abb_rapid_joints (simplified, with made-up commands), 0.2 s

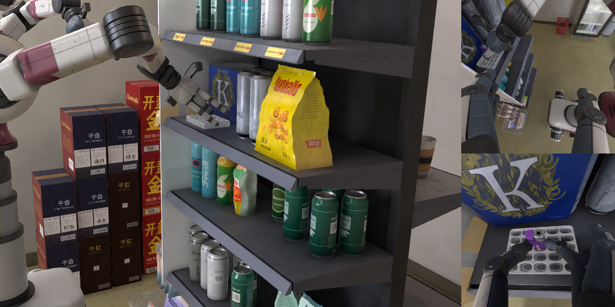R joints 121 36 57 111 52 52 3, 652 -142 299, 76 9 -64, 6 -100 -8, 18, tips 0 -18 145, 23 84 142, 0 18 145, -23 84 142. L joints 130 58 86 132 126 47 -98, 364 45 461, 17 -75 -64, -98 -16 -7, 126, tips 0 76 145, 23 -74 147, 0 -74 147, -23 -74 147. Torso joints 256. Camera -81 -1674 630, 46 85 -27, 88 -47 2
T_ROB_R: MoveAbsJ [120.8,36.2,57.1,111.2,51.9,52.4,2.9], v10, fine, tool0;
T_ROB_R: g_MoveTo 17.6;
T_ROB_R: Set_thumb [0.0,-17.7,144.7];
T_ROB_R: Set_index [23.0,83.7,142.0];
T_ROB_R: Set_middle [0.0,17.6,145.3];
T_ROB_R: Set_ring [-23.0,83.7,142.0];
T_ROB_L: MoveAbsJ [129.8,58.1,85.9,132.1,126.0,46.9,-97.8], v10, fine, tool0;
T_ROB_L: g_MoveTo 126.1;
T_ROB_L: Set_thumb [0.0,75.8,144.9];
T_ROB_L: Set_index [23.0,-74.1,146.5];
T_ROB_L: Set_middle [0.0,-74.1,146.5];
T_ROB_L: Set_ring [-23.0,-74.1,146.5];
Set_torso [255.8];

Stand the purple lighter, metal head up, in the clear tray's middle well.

T_ROB_R: MoveAbsJ [120.6,36.4,57.2,111.6,50.8,52.5,3.7], v10, fine, tool0;
T_ROB_R: g_MoveTo 21.2;
T_ROB_R: Set_thumb [0.0,-20.1,144.6];
T_ROB_R: Set_index [23.0,85.0,141.9];
T_ROB_R: Set_middle [0.0,20.1,145.3];
T_ROB_R: Set_ring [-23.0,85.0,141.9];
